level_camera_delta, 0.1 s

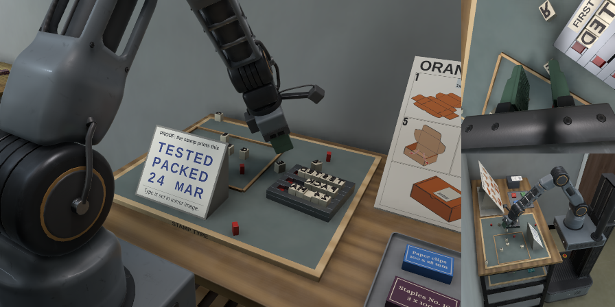R 107 384 770, 38 89 24, 10 22 -97, 29. Base. Camera 469, 0 47 88, 100 0 0

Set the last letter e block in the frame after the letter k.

R498501502503532520500 B500500500
